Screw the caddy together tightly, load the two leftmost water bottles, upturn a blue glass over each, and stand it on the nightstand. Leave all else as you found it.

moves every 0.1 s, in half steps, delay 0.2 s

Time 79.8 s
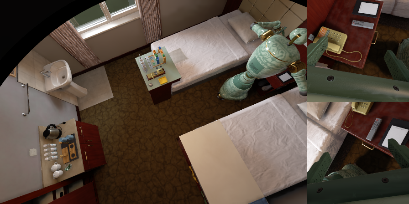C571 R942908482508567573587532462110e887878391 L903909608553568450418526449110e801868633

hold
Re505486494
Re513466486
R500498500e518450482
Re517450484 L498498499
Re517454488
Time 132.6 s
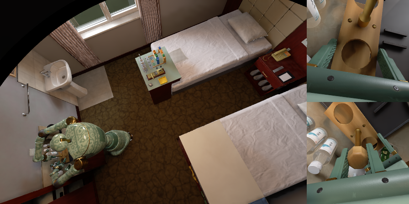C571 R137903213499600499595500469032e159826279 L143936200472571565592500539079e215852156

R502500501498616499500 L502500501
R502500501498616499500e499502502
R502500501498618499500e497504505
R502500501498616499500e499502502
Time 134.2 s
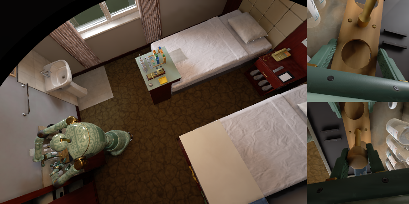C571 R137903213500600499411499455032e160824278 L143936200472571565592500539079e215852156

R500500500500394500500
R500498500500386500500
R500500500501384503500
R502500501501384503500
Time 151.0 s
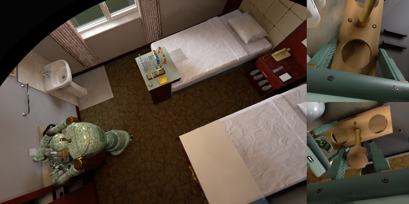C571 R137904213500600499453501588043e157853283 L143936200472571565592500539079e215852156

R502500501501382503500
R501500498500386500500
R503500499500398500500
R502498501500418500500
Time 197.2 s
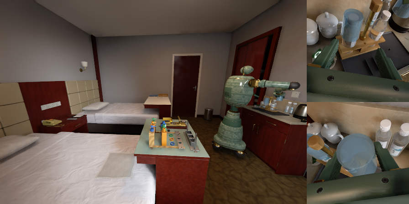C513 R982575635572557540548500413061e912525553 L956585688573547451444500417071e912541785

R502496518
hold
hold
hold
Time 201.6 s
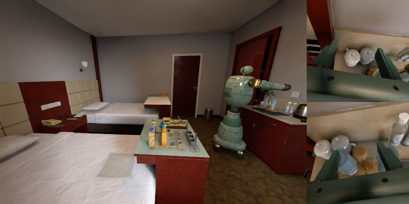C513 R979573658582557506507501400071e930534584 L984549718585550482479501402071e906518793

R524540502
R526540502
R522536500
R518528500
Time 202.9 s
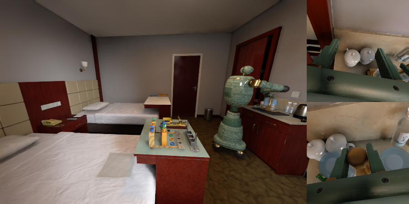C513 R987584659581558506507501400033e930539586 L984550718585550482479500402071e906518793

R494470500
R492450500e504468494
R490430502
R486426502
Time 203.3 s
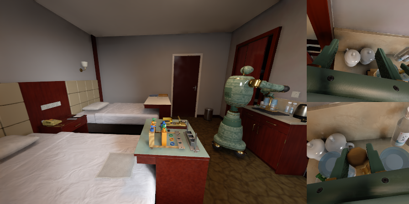C513 R986582659581559506507501400033e930537586 L985550718585550482479500402071e906518793

R486438502
R492458500
hold
hold
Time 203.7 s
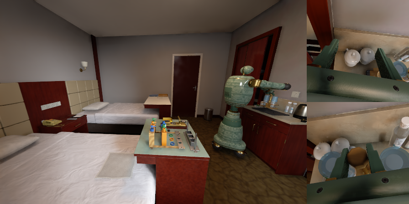C513 R984571659581558506507501400032e931531585 L984550718585550482479500402071e906518793

R496492500
hold
hold
hold
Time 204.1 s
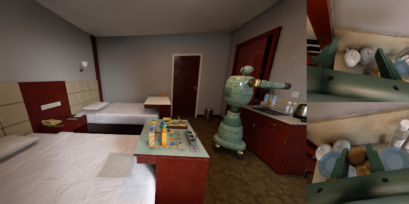C513 R984570659581558506507501400032e931531585 L984550718585550482479500402071e906518793

hold
B496500500
B489500500
B480500500
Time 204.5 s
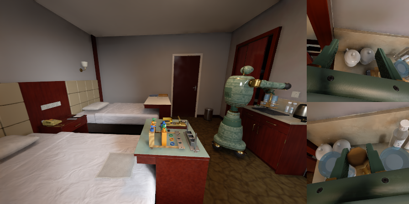C513 R984570659581558506507501400032e930531585 L984550718585550482479500402071e906518793

B472499500
B464499501
B456499501
L494496500 B450499501
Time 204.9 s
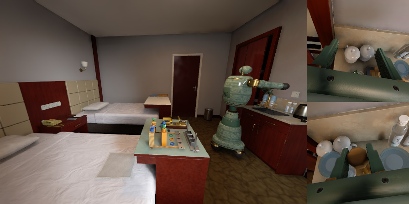C513 R976570659581558506507501400032e920531585 L976550718585550482479500402071e895518793

B444499501
B439499501
B434498500
B431498501
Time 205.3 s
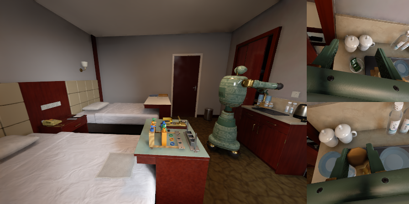C513 R954570660581558507507501400032e897531586 L954550719585550482479500402071e872518794

B428498501
B427499501
B426499501
B426499501
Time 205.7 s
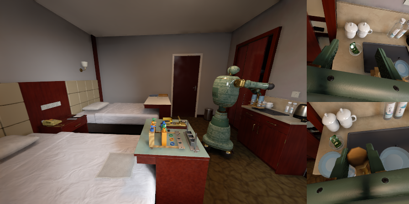C513 R925570660581558507508501400032e867531586 L924550719585550482480500402071e842518794

B426498501
B429498501
B433498501
B437499501
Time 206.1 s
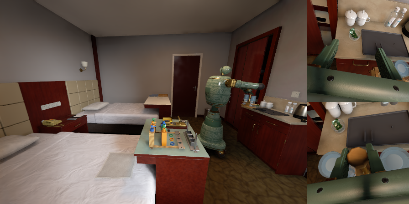C513 R894570661581558507508501400032e837531587 L893549720585550483480500402071e811518795

B442499501
B448499501
B453499500
B461499500
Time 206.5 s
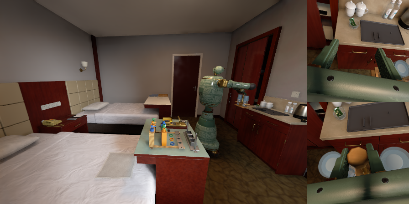C513 R868570662581558507508501400032e813531587 L867550721585550483480500402071e786518795

B468499500
B476500501
B485500500
B493500500
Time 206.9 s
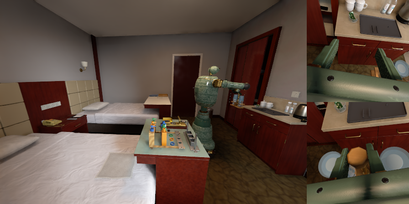C513 R852570662581558507508501400032e799531587 L852549721585550483480500402071e772518795

B497500500
B496500500
B492500500
B487500501
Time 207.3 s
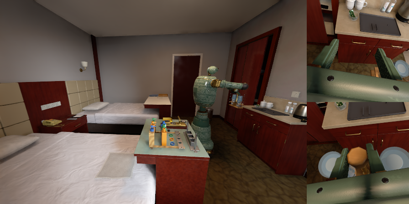C513 R850570662581558507508501400032e797531587 L849550721585550483480500402071e770518795

B483500501
B479500500
B476500500
B473500501
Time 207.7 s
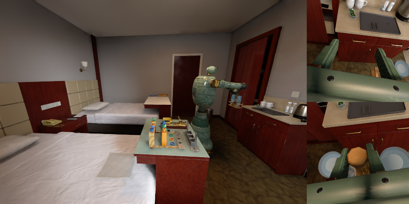C513 R844570663581558507508501400032e790531588 L843550721585550483480500402071e763518795

B469500501
B465501501
B462501501
B459500501
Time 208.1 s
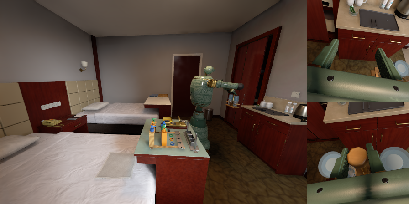C513 R832570663581558508509501400032e778531588 L832550722585550483481500402071e750518796

B455500501
B452500501
B448501501
B445501502
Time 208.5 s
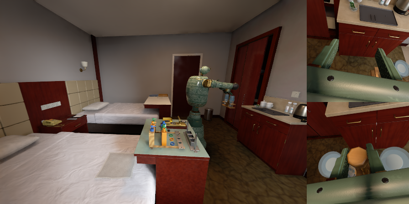C513 R815570664581558508509501400032e760531589 L814550723585550484481500402071e731518796

B442501502
B440500502
B438500501
B436500501
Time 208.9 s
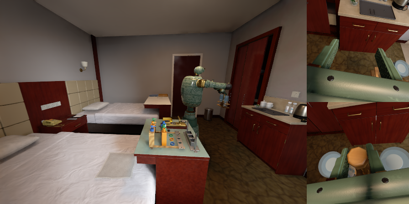C513 R792570666581558508509501400032e737531590 L790550724585550484481500402071e707518797

B433501502
B431501502
B430501502
B427500502
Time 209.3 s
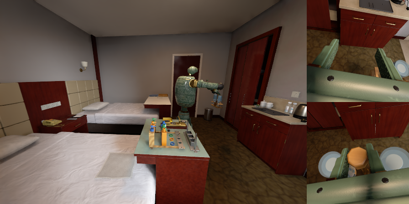C513 R765570666581558509510501400032e709531591 L763550725585550484482501402071e679518798

B427500502
B425501502
B423501502
B423501502
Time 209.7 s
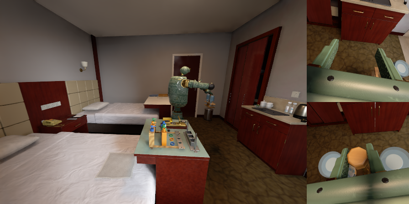C513 R735570668581558509510501401032e679531592 L733550726585550485482500402071e648518799

B422501502
B420501502
B421500502
B420500502
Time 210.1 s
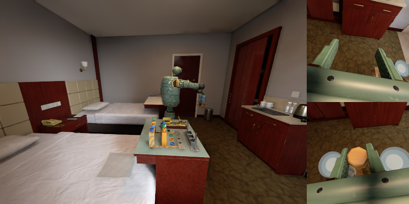C513 R702570669581558510511501401032e647531593 L700550728585550485483500401071e614518800

B421501502
B420501502
B421501502
B422500502
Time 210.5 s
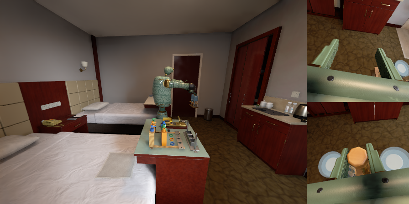C513 R669570670581558510512501401032e614531594 L666550728585550486483501401071e580518800

B422501502
B421501502
B423501502
B425500502
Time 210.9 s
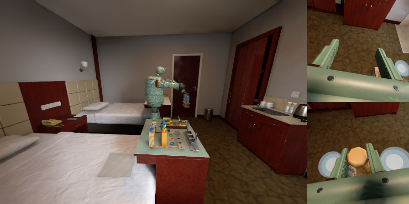C513 R636570670581558511512501401032e582531594 L633550729586550486484501401071e547518800

B427500502
B427501501
B430501501
B432501502
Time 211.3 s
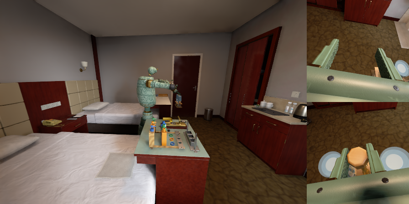C513 R605570671581558511513501401032e551531594 L601550730586550487485500401071e515518800

B433500502
B434500502
B437500502
B440501502
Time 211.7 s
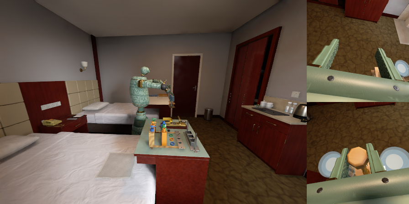C513 R576570672581558511513501401032e524531594 L573550730586550487485500401071e487518800

B444501501
B446501501
B449500501
B452500501
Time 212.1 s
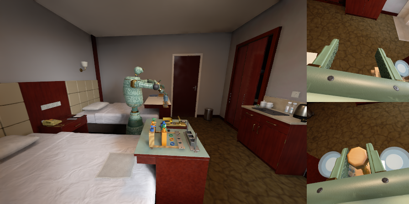C513 R552570672581558512514501401032e500531594 L548550730586550488485500401071e462518800

B455500501
B459501501
B461501501
B466500501
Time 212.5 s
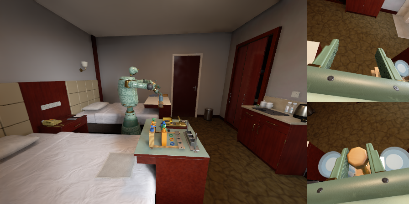C513 R532570672581558512514501401032e482531594 L528549730586550488486501401071e443518800

B469500501
B472500501
B476500501
B480500501
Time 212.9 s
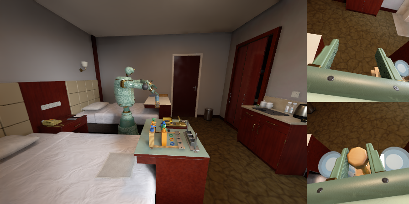C513 R518570672581558512514501401032e468531594 L514549730586550488486501401071e429518800

B484500500
B488500500
B492500500
B495500500
